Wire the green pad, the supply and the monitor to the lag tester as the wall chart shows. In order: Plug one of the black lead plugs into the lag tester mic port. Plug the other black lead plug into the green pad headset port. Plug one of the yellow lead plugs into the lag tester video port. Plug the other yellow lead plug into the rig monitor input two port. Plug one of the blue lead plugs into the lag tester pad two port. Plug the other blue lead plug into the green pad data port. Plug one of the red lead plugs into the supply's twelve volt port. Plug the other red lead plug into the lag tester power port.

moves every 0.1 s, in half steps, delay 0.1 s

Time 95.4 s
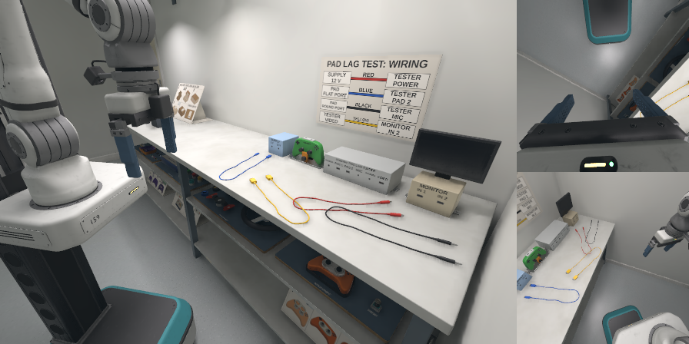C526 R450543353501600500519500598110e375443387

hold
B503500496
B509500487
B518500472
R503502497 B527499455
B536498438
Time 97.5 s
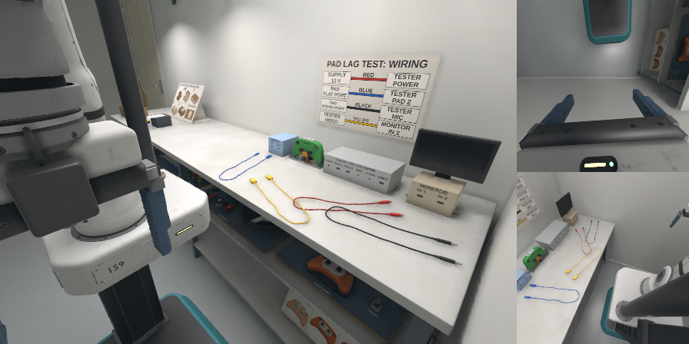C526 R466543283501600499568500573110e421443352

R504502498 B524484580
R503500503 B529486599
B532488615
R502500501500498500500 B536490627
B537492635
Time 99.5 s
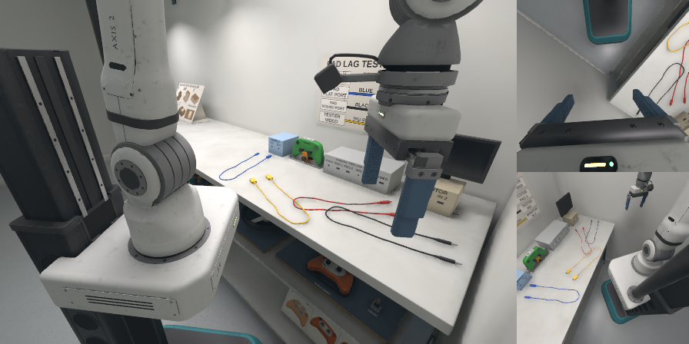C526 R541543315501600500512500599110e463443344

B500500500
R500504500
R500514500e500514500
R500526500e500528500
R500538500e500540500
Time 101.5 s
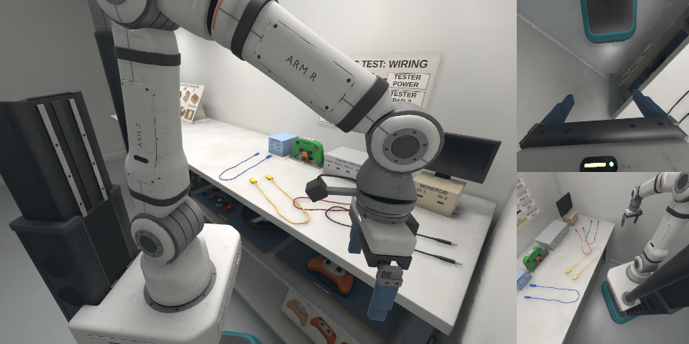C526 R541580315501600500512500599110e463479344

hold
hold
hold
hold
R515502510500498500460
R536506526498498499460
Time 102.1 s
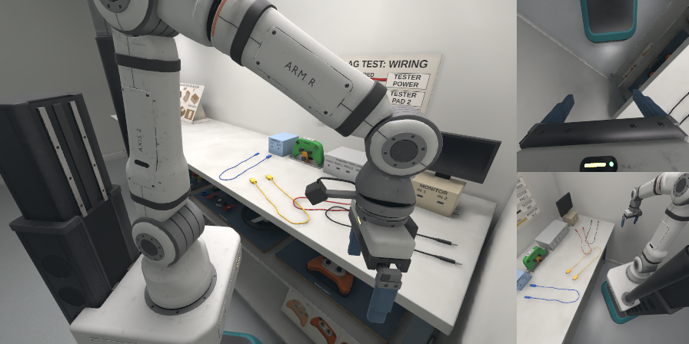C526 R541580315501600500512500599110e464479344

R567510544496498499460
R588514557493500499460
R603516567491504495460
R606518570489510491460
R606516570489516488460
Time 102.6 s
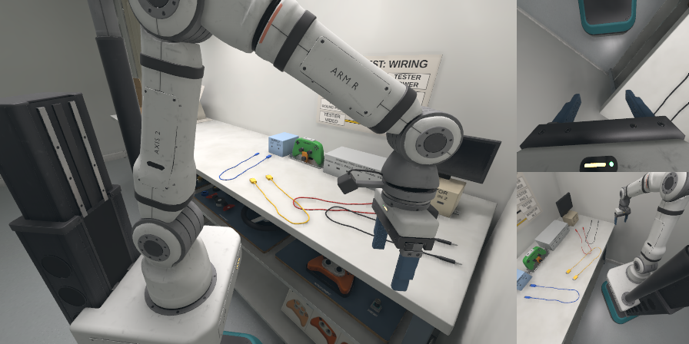C526 R562583328503600494513506599074e480483345

R608516571492520485460
R608516571494524482464
R608516571494526479500
R609518570495526478500
R609518570498526477500
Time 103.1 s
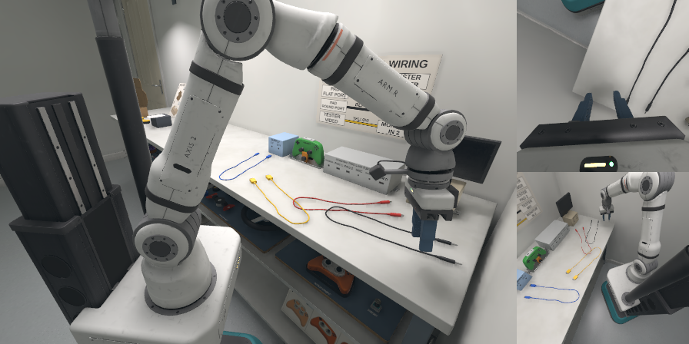C526 R589587347514598485533509594029e499490352

R606516567501524477500
R602518566503520479500
R585522557503516481500
R569524543502512486500
R540522524
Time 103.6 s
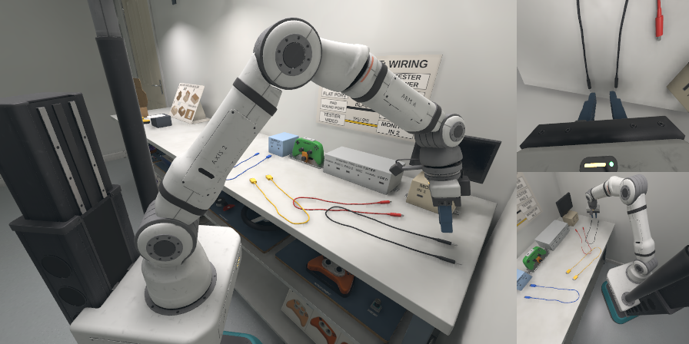C526 R614592363527594482551502586025e515501360

R518522510503504497500
hold
R501504498
hold
R500500500
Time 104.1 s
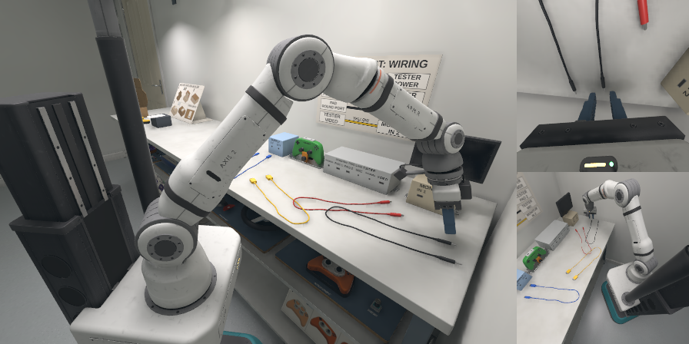C526 R618596365529594482553499585025e517503360

R499502502
R499514502500498500500
R499528502499496502500
R499542502
R499546502
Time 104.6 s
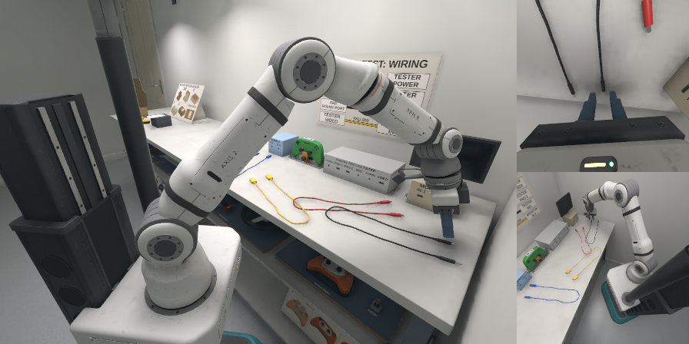C526 R618601366529594482552500585025e519505361

R499540502
R500526500
R500512500
hold
R500506500500500500500
R500506500500500500475
hold
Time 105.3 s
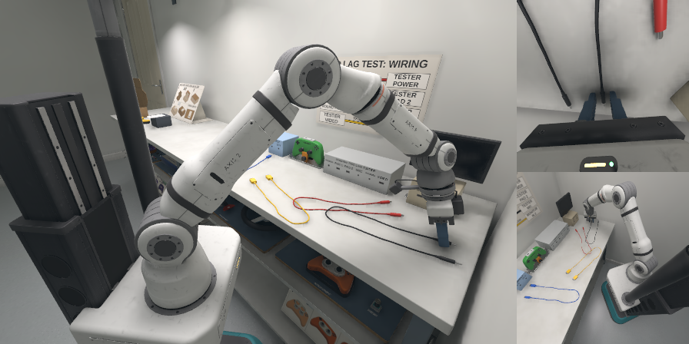C526 R618606366529594482552500586025e521507361

hold
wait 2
R498506496
hold
hold
R498486496
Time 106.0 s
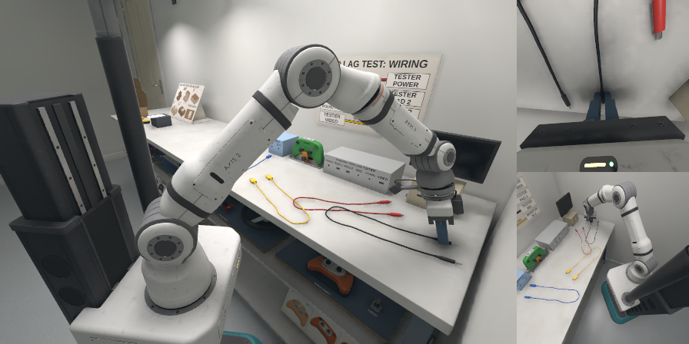C526 R618606366530594483552499586007e521507361

R496464502500498500500
R484436525501486498500
R466426552503472497500
R448446579502458501500
R438476597500448506500
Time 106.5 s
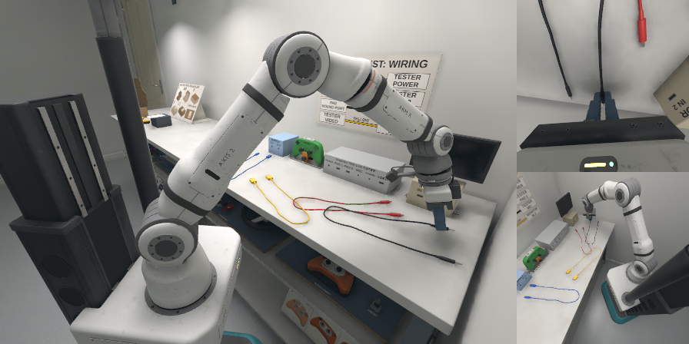C526 R613594373533594488540498592007e511499363

R433496606501442508500
R432500607502438507500
R432502607502436504500
R432504607500434503500
R432504607502436501500
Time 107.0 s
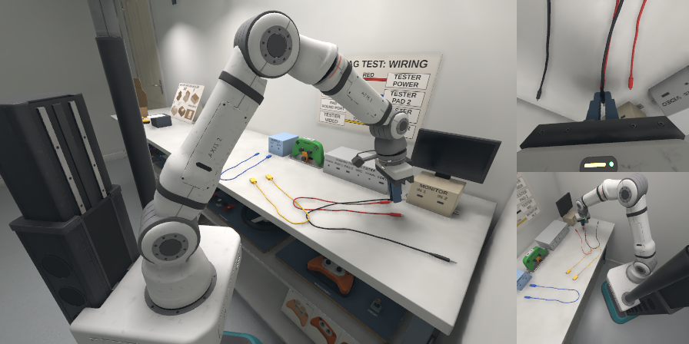C526 R596593401530595504486500599007e501494369

R432504607503438500500
R439506608501442498500
R450508605503448497500
R476512593503460497500
R502516575503474497500
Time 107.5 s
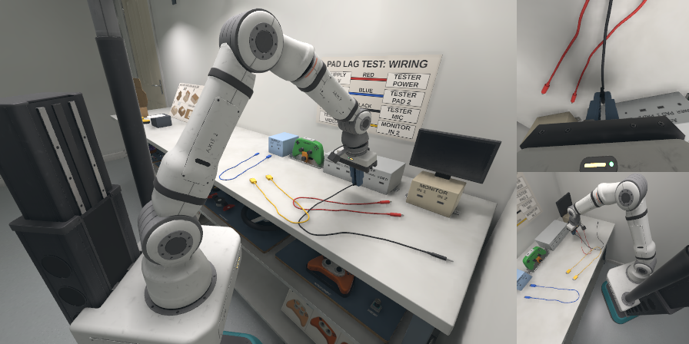C526 R581595428526595520439500579007e497494376

R517516548501488498500
R518512526
R511504509
hold
hold
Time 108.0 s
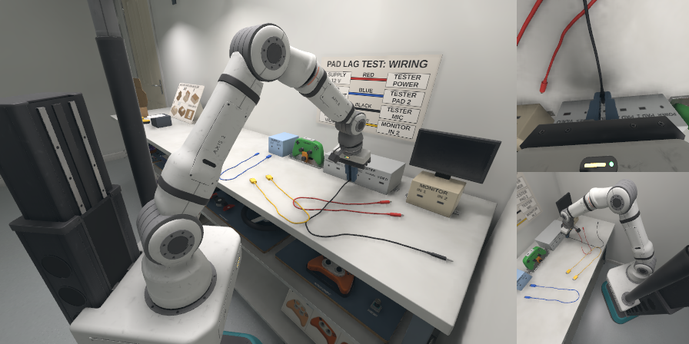C526 R583598438525594522433500574007e501497380

hold
hold
R506498502
R510498506501500498500
R513498509
R512498510
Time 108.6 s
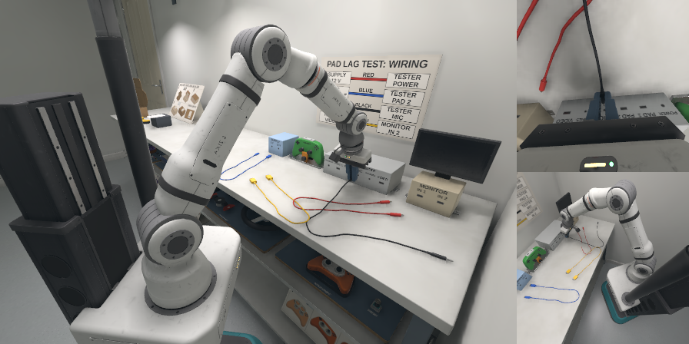C526 R585598438525594523433500574007e502498381

R511498509
R509500511
R514500515
R520500520
R524500521
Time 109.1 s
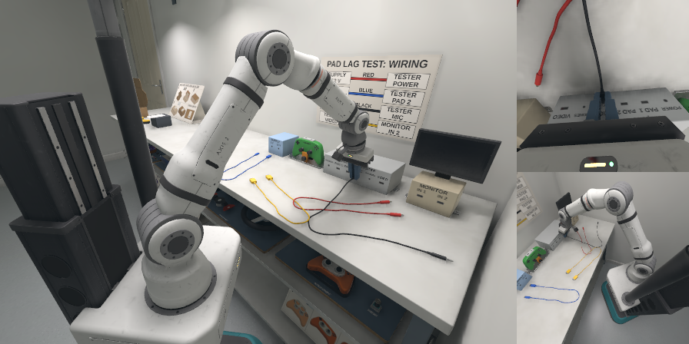C526 R588597441525594523433500574007e505501383

R523500520
R521498518
hold
hold
R515498513
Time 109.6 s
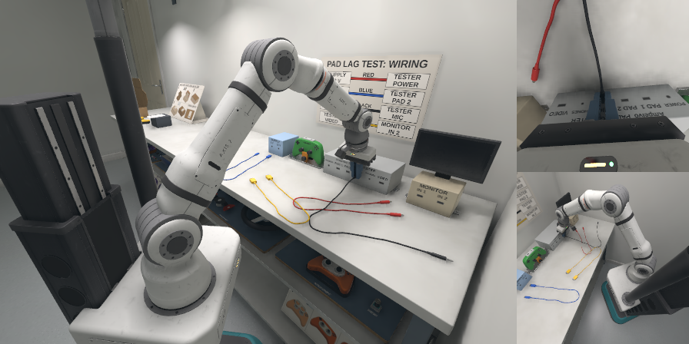C526 R589598443523595521433500574007e506503384

R514498512
R506500505
R498500499
R497500497
hold
hold
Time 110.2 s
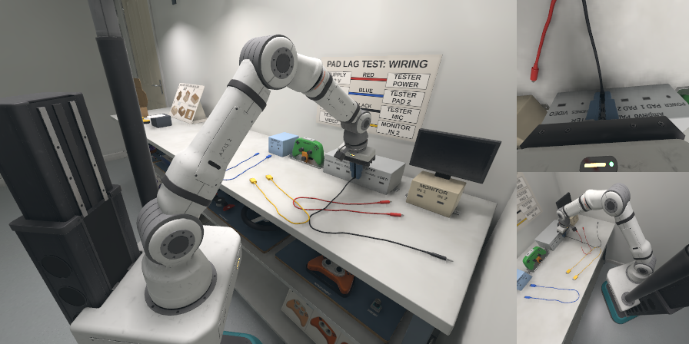C526 R589598443526594523433500574007e505501383

R497500497499500502510
hold
hold
R497500497500500500500
hold
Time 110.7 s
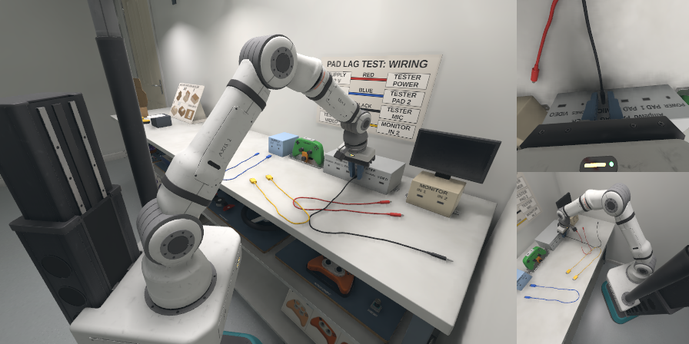C526 R589598442525594523433500574017e505501383

hold
hold
hold
R495478493
R493458481500502500500
R498448441500514500500
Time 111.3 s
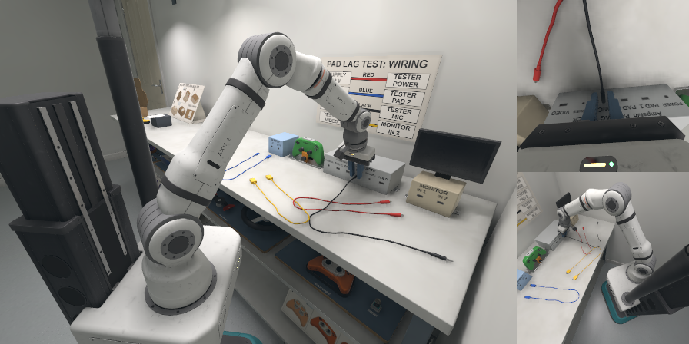C526 R588594441525594523433500574017e503499381

R508458402500530500508
R519476377500544503500
R527492370499552504500
R531504369496558505500
R532506367497562503500
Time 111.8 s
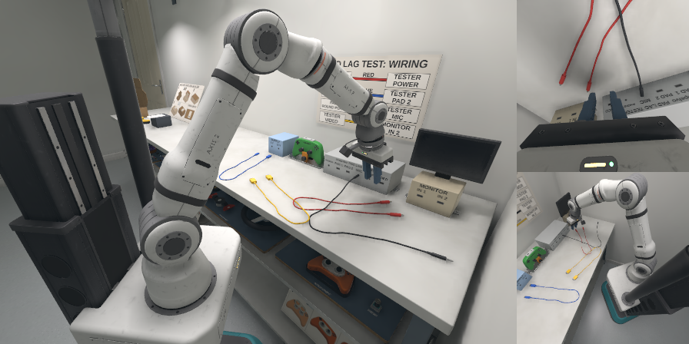C526 R593588411530595512467499594025e499493369

R532506367497566500500
R532506367498566499500
R531506369498566496500
R532506367500564494500
R532508370500560494500
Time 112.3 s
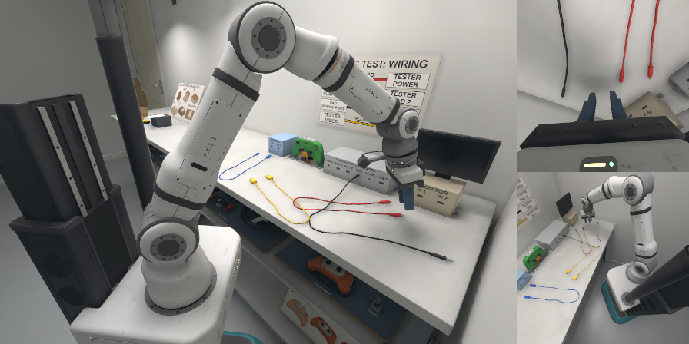C526 R601590376533594493524499597025e502493361

R531514374500556494500
R525528397498546496500
R518542426497532500500
R511542462497518503500
R503532487499508504500
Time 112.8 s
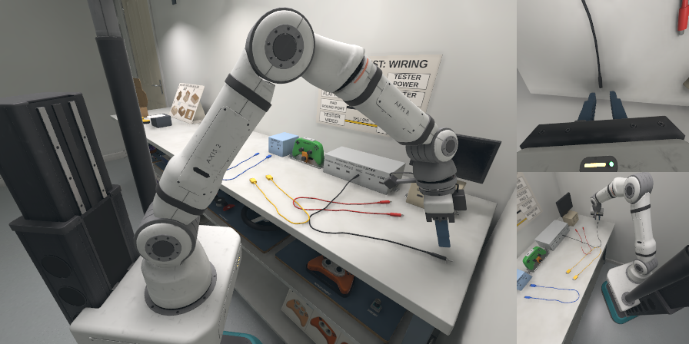C526 R607598353529594481557499582025e510497355

R497516500
R499506502
hold
hold
R495506503
R492514506
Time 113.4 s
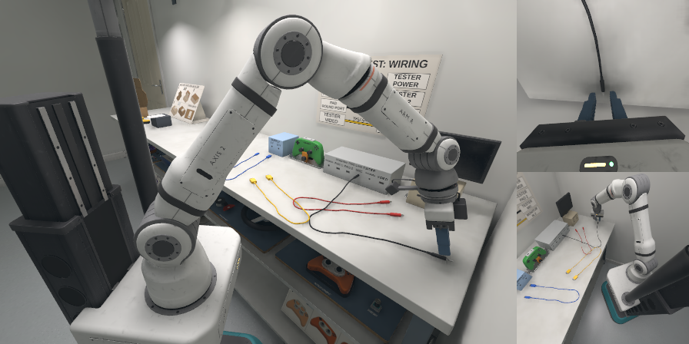C526 R607600353528594481557500582025e511498355

R493520505
R497524503
R497526500
R500522500
R500514500
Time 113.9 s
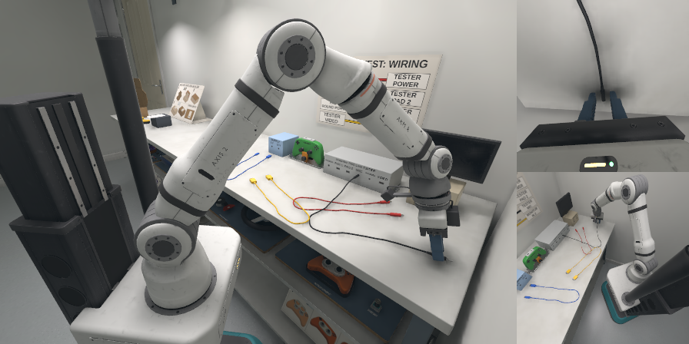C526 R606606354528594481557500582025e513499356

R500504500
hold
R500502500500500500475
hold
hold
hold
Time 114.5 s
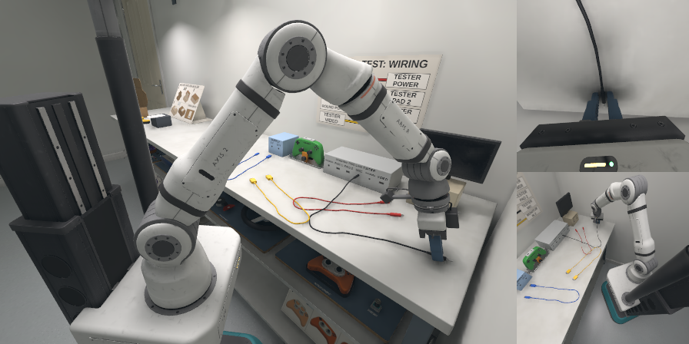C526 R606606354528594481557500582009e513499356

hold
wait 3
R500480500
R498454506496494499500
R488424532487472494500
R475414563477450490500
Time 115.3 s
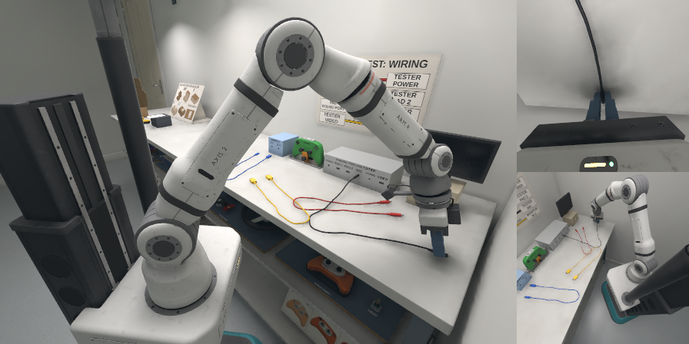C526 R606601355530593480554501584007e508496357

R464430588468434494500
R461454598464428498500
R462472599463428500500
R463476595463428497500
R464478591463428497500
